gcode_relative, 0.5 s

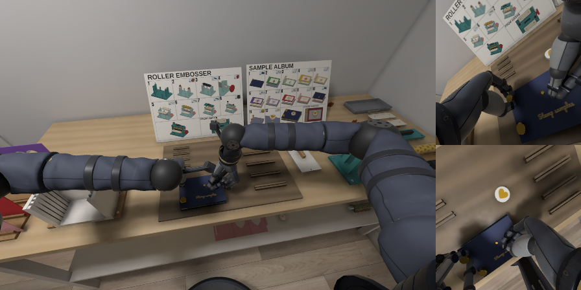R 445 -48 49, -23 68 -70, 23 -66 -71, 0, tips 16 42 124, 24 52 125, 6 48 123, -10 41 60, -21 40 55. L 475 50 56, 1 0 -100, -100 -5 -1, 11, tips 15 -33 124, 24 -57 125, 6 -61 125, -10 -42 56, -22 -42 51. Base. Head -10 46. Camera 129 -14 574, 69 -12 -72, -17 -98 0

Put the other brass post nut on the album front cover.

T2 G91 G1 X-0.1 Y-0.2 Z-5.1 A0.0 B0.0 C0.0 S0.0
T2 M100 (thumb) -1.0 -0.3 -0.2
